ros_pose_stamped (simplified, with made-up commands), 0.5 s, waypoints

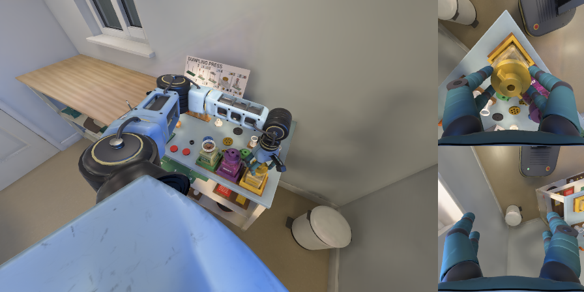R 343 -335 413, 0 0 -100, 0 100 0, 112, tips 19 -66 131, 19 66 131, -19 66 131, -19 -66 131. L 412 165 139, 0 0 -100, -93 38 0, 53, tips 19 34 131, 19 -35 131, -19 -34 131, -19 34 131. Base. Head 48 52. Camera 104 56 634, 41 46 -79, 74 -67 0
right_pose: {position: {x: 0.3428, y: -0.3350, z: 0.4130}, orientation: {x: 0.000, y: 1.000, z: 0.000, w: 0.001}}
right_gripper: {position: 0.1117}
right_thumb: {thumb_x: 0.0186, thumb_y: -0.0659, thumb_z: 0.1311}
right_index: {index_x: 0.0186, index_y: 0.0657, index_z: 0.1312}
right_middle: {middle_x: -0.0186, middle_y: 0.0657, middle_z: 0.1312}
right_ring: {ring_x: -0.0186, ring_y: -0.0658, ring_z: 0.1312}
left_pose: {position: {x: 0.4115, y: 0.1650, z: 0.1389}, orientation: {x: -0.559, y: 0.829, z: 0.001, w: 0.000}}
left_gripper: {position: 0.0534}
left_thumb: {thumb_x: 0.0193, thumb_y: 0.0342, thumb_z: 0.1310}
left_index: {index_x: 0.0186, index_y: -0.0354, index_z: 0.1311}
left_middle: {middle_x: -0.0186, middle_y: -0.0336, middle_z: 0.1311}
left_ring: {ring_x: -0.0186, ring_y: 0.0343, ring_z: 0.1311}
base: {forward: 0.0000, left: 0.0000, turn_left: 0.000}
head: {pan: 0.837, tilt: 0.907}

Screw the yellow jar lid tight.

right_pose: {position: {x: 0.3426, y: -0.3356, z: 0.4129}, orientation: {x: 0.000, y: 1.000, z: 0.000, w: 0.001}}
right_thumb: {thumb_x: 0.0186, thumb_y: -0.0658, thumb_z: 0.1312}
right_ring: {ring_x: -0.0186, ring_y: -0.0657, ring_z: 0.1312}
left_pose: {position: {x: 0.4114, y: 0.1641, z: 0.1400}, orientation: {x: -0.555, y: 0.832, z: 0.002, w: 0.000}}
left_gripper: {position: 0.0673}
left_thumb: {thumb_x: 0.0183, thumb_y: 0.0423, thumb_z: 0.1309}
left_index: {index_x: 0.0186, index_y: -0.0424, index_z: 0.1311}
left_middle: {middle_x: -0.0186, middle_y: -0.0427, middle_z: 0.1311}
left_ring: {ring_x: -0.0186, ring_y: 0.0417, ring_z: 0.1311}
base: {forward: 0.0000, left: -0.0001, turn_left: 0.000}
